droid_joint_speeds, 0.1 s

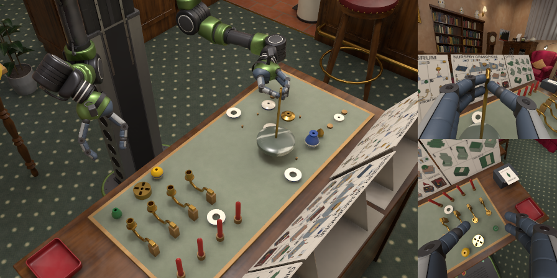R joints 41 -5 136 50 -104 85, 446 -396 306, 53 -23 -82, -40 -92 0, 60, tips 0 -39 145, 12 38 147, -12 38 147. L joints 11 1 92 88 -82 4, 618 115 269, 85 -52 -3, -52 -85 0, 0, tips 0 8 144, 12 -10 146, -12 -10 146. Torso joints 786. Base. Camera 1182 -725 1112, -50 48 -72, 72 70 -4

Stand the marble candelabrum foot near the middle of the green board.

[0.00, 0.00, 0.00, 0.00, 0.00, 0.00, 0.53, 0.000, 0.000, 0.000, 0.000, 0.000, 0.000, 0.000, 0.000, 0.000, -0.31, 0.22, -0.29, 0.00, 0.05, -0.08, 1.00, 0.000, 0.000, 0.000, 0.000, 0.000, 0.000, 0.000, 0.000, 0.000, 0.000, 0.000, 0.000, 0.00]
